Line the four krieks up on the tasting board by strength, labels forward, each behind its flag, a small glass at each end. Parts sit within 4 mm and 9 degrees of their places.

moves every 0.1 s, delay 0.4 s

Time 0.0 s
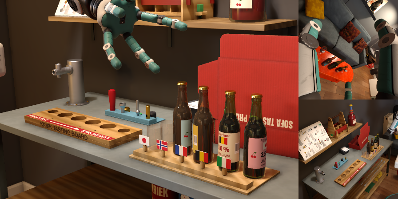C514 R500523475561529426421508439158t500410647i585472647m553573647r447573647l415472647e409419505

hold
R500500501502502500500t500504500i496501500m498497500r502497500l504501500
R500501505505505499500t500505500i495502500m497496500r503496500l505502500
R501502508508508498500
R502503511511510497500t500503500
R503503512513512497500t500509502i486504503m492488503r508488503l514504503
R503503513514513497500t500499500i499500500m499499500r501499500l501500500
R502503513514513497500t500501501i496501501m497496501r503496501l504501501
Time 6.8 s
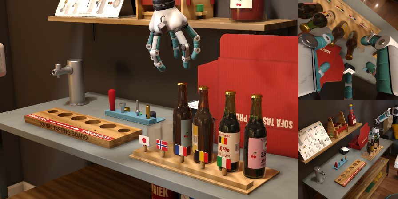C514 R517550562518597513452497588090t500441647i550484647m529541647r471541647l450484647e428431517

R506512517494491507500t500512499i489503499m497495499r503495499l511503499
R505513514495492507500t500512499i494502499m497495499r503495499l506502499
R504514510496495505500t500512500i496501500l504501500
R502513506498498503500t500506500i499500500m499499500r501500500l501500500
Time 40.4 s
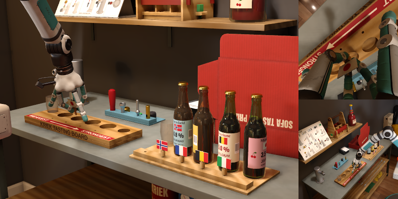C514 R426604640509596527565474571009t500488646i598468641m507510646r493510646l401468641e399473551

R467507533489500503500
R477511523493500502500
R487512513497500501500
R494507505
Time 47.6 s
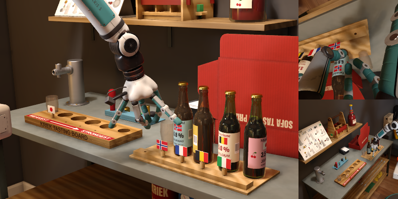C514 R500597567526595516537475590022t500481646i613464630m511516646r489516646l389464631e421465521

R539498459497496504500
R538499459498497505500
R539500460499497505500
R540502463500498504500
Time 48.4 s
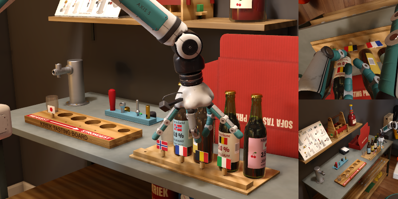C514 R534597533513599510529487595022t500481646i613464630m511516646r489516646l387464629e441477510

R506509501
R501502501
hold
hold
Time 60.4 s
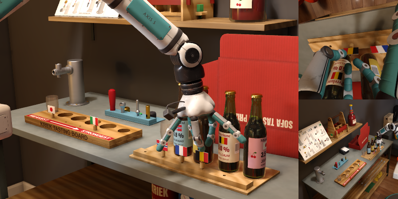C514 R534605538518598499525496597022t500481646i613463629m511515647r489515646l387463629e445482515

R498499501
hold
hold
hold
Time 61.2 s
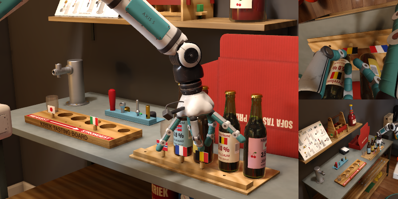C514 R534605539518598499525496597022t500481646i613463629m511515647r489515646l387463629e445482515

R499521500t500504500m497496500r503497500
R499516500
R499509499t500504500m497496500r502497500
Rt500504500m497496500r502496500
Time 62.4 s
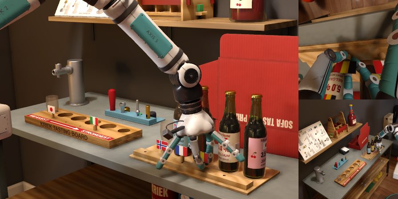C514 R534618539518598499525496597010t500486647i613463629m507509648r492510647l387463629e450489517

R481461506501500499500i494502505m495492495l506502505
R470466516502500498500i494502504l506502504
R462474525503500497500i494502504l506502504
R459484533504499497500
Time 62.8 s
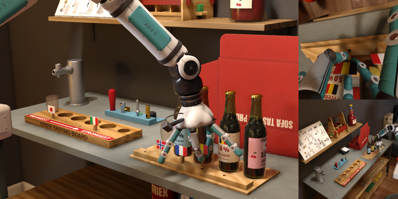C514 R533611539518598499525496597009t500487646i606466635m507510646r492510646l394465635e447486516

R460492538506499497500i494502503l506502503
R462498542507499497500
R462500543507500497500
R463501543507499499500i495501502l505502502
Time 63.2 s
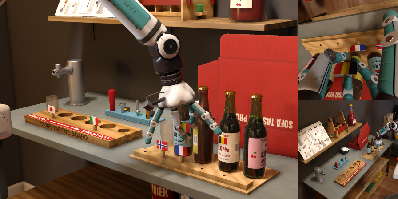C514 R520598547522597503524492597009t500487646i599468640m507510646r492510646l401468640e435473516

R463501542507499500500
R464501542506499501500
R463501543505499501500
R463501544504499502500
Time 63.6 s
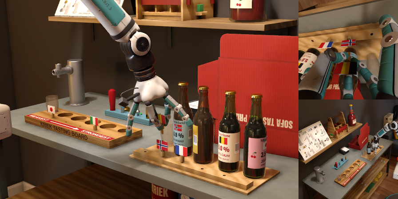C514 R504598565526596512523482596009t500487646i593470643m507510646r492510646l407469643e425467520

R463501543504499503500
R464500543504499503500
R464500543503499503500
R464500543503499503500
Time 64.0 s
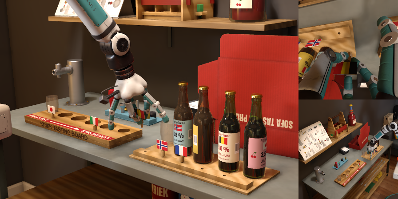C514 R488599584525595519522475594009t500487646i590470644m507510646r492510646l410471644e418465526

R463501542503499503500
R463500542503499503500
R463500542501499503500
R462501542499500503500
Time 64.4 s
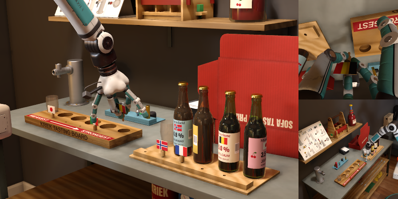C514 R472599603521595524522472593009t500487646i590470644m507510646r492510646l410471644e413466533

R461501540496500504500
R459503538493500504500
R457504536491500503500
R455506534490500502500
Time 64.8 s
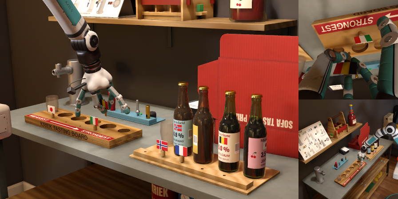C514 R456600621517595525522471593009t500487646i590470644m507510646r492510646l410471644e408468541

R455506533490500501500
R456509531490501501500
R459512529492501501500
R470515521495500500500
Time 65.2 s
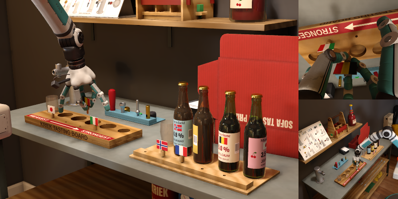C514 R437602637513598514524483596009t500487646i590470644m507510646r492510646l410471644e402475552

R482515512
R493509504
R499502500500500501500
hold
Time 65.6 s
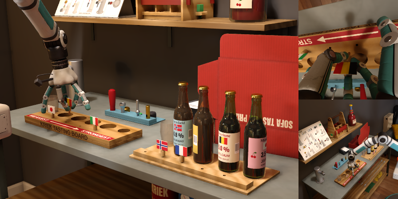C514 R419606650513599500525496597009t500487646i590470644m507510646r492510646l410471644e395486565

hold
hold
hold
R501499498
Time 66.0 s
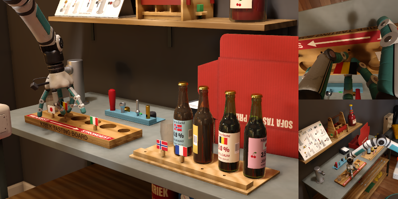C514 R416610652513599499525498597009t500487646i590470644m507510646r492510646l410471644e393491569

hold
R501498498
hold
hold
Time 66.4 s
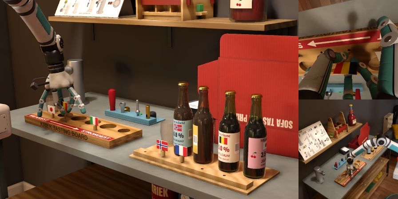C514 R416610652513599499525498597009t500487646i590470644m507510646r492510646l410471644e393491569

hold
R501503498
R501507498
R501508498
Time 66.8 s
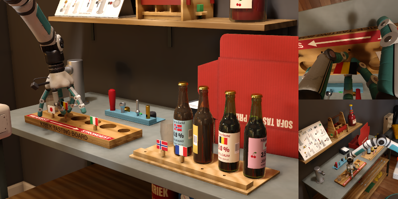C514 R416610652512599499525498597009t500487646i590470644m507510646r492510646l410471644e393490568

R500506499
R500504499
R500503499
hold
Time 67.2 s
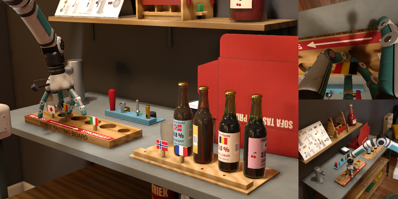C514 R416612651512599499525498597009t500487646i590470644m507510646r492510646l410471644e393491569

hold
hold
R500503498
R500507499t500507496m497494497r504494496
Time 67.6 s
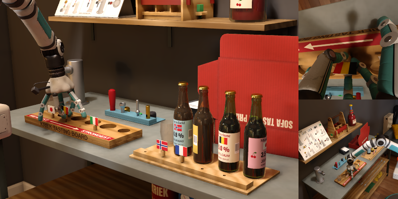C514 R416614652512599499525498597009t500487646i590470644m507510646r492510646l410471644e393493570

R500508499t500502499m499498499r501498499
R500506499t500499500m500501500r500501500
Rm500501500
Rt500499500r499501500
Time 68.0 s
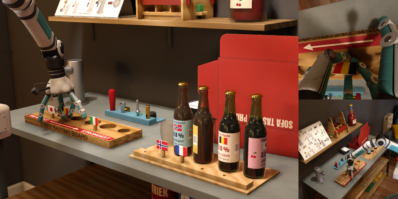C514 R416615651512599499525498597009t500487646i590470644m507510646r492510646l410471644e394493570

Rm501501500
Rt500497500i502500499m502503500r498502500l498500499
R501499498t500493500i509497496m506507500r496506500l491497496
Rt500492500i515495491m507509499r495507500l488496493
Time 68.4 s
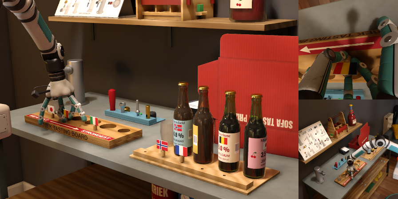C514 R416617652512599499525498597012t500486646i590470644m508511647r492512646l410471644e394495571

Ri515495490m507509500l484495490
Ri512496491m503505500l488496491
Ri510497492m501501501l490497492
R500499499l493497494
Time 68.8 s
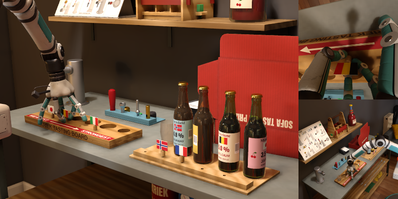C514 R416618651512599499525498597020t500481646i595469642m510514646r489515646l406470643e394495571

Rm499499501l495498496
Rt500499500i502499498
hold
Ri501500499
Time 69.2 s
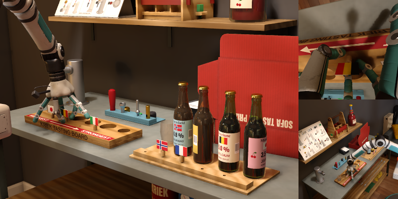C514 R416618651512599499525498597031t500477646i609464632m515520646r486519646l392465633e394495571

hold
hold
R500487499
R501474498t500501500m499498500r500499500
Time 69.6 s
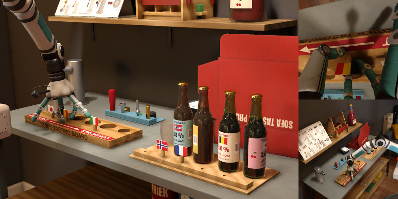C514 R416617652512599499525498597031t500476646i612463629m514519647r486519646l387463629e394495571

R502465497t500504501m498496500r502497501
R505466493501500500500
R514473484505501500500t500502500m500499500r501499500
R524481474509502501500t500504498i499500501m497496498r503497498l501500501
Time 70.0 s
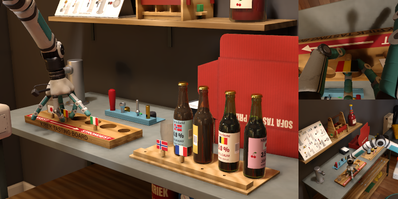C514 R416614652512599499525498597031t500476646i612463629m514519647r486519646l388463629e394494570

R532487465512503501500t500501500i501500500m499499500r501498500l500500499
R537492460513504501500t500501500r501499500
R538496458513505500500
R538497459512506499500
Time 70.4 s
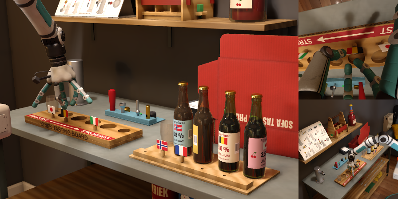C514 R420602647512599504525493596025t500480647i612463629m512516647r488517647l388463629e394484564

R538498459509506498500l498499498
R538498459505506498500l498499498
R538498459502506498500
R538498459500507499500l496499496
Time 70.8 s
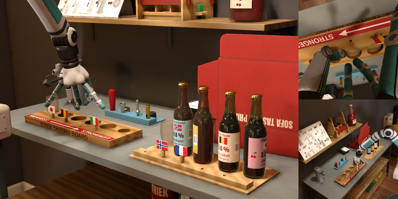C514 R436599632512597522532475592022t500481647i612464630m511515647r489515647l391464633e400471549

R537499459499507499500
R537499460498507499500
R537499460498507499500l498499498
R537498459498506498500
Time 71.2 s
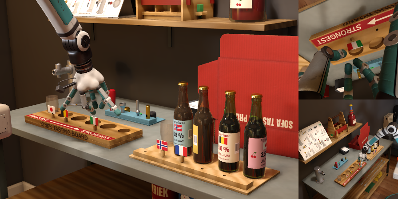C514 R453599615517595528539468586022t500481646i612464630m511515647r489515646l392464633e405466539

R537499459497506499500
R537499459496507501500l496499496
R538499459495507504500
R538499460493507506500
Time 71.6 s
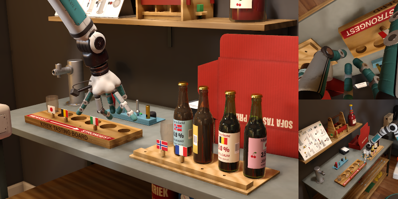C514 R469599599520595524547469583022t500481646i612464630m511515647r489515646l391464633e410464532

R538501460493506507500l498500498
R538502461494506508500
R537505464495505509500
R534508469495503508500l498499498
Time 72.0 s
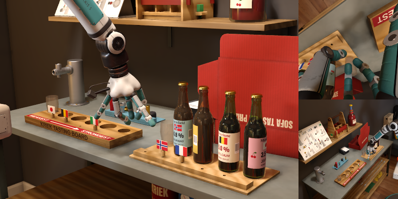C514 R485598581519597516556476580022t500481646i612464630m511515647r489515646l391464633e417465527

R525512480497502505500l497499497
R516514490499501502500
R506509497
R501502499
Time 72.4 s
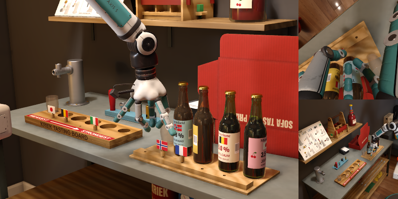C514 R501600566507600507564490576022t500481646i612464630m511515647r489515646l393466635e428470524

hold
hold
hold
hold
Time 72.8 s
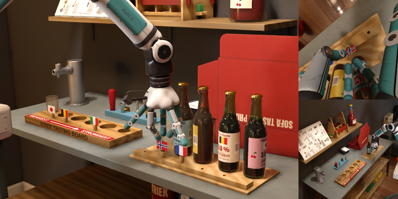C514 R507605562504600505565494576022t500481646i612464630m511515647r489515646l394466635e436476524

R499499500
R498500500
hold
R499499500
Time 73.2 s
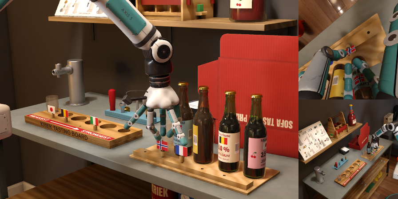C514 R507605562504600505565494576022t500481646i612464630m511515647r489515646l394466636e435476524

hold
hold
R500507500
R500516500
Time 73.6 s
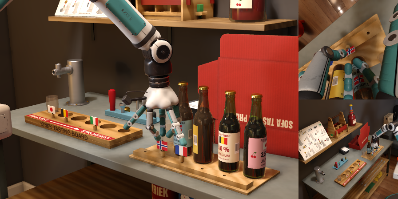C514 R507605562504600505565494576022t500481646i612464630m511515647r489515646l394466636e435476524

R499523500
R499524500t500501500m498498500r501499500l493498494
R499521500t500505500m497496500r503496500
R499516499m497495500
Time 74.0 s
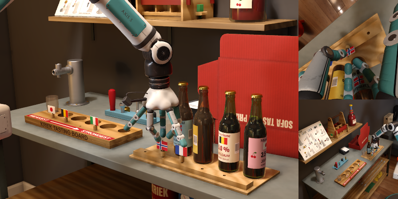C514 R507607562504600505565494576022t500481646i612464630m511515647r489515646l394466636e436477524

R500508499t500505500m496495499r503496500
Rt500505500m496495499r503496500
Rt500503500m496495500r503496500
Rt500502498m498498498r501498498
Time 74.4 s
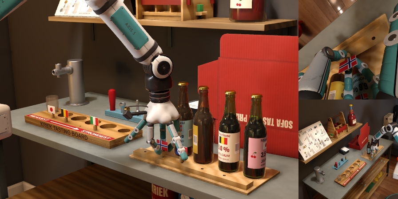C514 R507617563504600505565494576017t500484647i612464630m510513647r490514647l389464631e440482526

Rt500506496i499500501m496495496r503495496l502500501
Rt500511493i496501504m495493493r506493494l505501504
R499498499i493502506m495492494l506502505
R499487499t500511494i492502506r506493495l506502505
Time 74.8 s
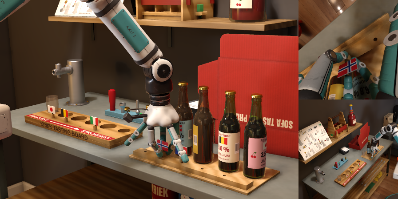C514 R507618562504600505565494576011t500486648i612464630m507510648r492511648l388464630e441483527

R498475500i494502505l506502505
R493470501500500499500i494502505l506502505
R486472503501500498500i494502504l506502504
R473478511503500495500i496501503l506502504
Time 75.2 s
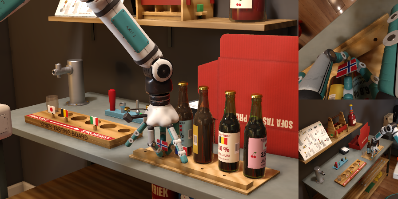C514 R507618562504600505565494576009t500487646i607465634m507509646r492510646l392465634e441483527

R461484519505500491500l506502504
R454490525506500490500i498501501l506502504
R453493527507500491500i500501500l505502503
R454496530508500493500
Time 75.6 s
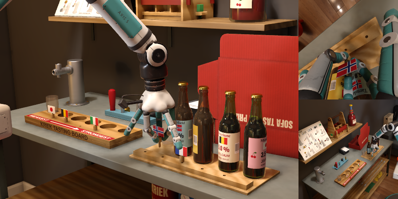C514 R503606564507600506565491576009t500487646i599468640m507509646r492510646l399467639e435476525

R455497531507500496500i498500501
R456498533505500499500l502500501
R458498535504499502500
R460498537503499503500
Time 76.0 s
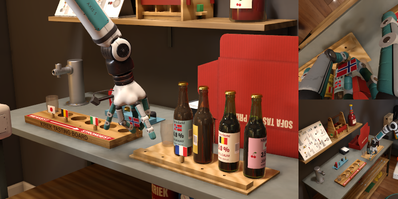C514 R484603575520597515562475574009t500487646i598469641m507509646r492510646l406469643e420466525

R461498538503499503500i498501501l501501500
R463498539503499504500
R465498540502499504500
R467499543499500505500i498501501l502501501
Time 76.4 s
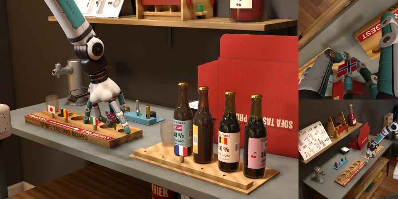C514 R466602589521595522562470572009t500487646i596468642m507509646r492510646l408470644e411463528

R468499545496500506500
R470501546493500507500
R473503546491500508500i498501501
R477509546489500507500
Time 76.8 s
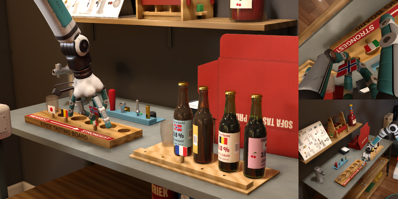C514 R450602607516596524563471572009t500487646i594469643m507509646r492510646l409471644e405464534

R481514543490499506500
R488517530493499503500
R494516516497500501500i498500501
R497509506
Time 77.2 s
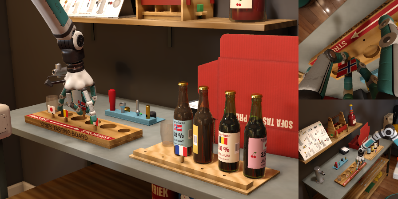C514 R437603626507599512565486574009t500487646i592470644m507509646r492510646l411471645e403471547

hold
hold
hold
hold
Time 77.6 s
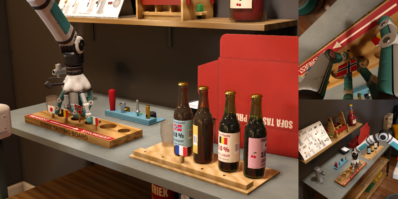C514 R432610638503600502565496576009t500487646i591470645m507509646r492510646l411471645e403483560

hold
R502499498
hold
hold
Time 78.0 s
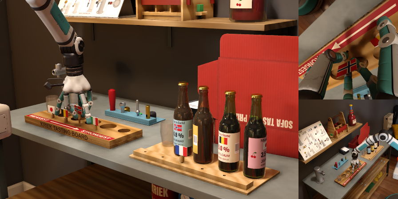C514 R432610638503600503565496576009t500487646i590470645m507509646r492510646l411471645e403484561

hold
R501502498500497500500
R501505498500495500500
R501506498
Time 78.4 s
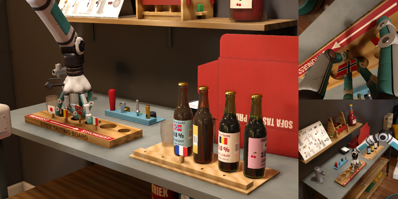C514 R432610638503600503565495576009t500487646i590470645m507509646r492510646l411471645e403484561

R501505498
R500505499
R500504499
R500502499
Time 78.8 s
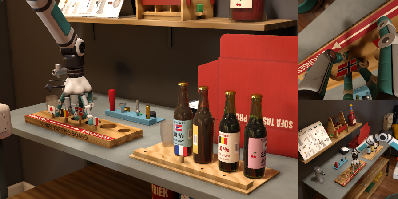C514 R432612638503600503562496578009t500487646i590470645m507509646r492510646l411471645e404484561

hold
hold
R500499498
R500496498
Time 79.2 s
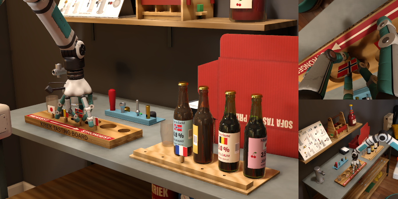C514 R432614638503600503562495578009t500487646i590470645m507509646r492510646l411471645e404485562

R500495498t500511494m496493496
R500494499
hold
hold
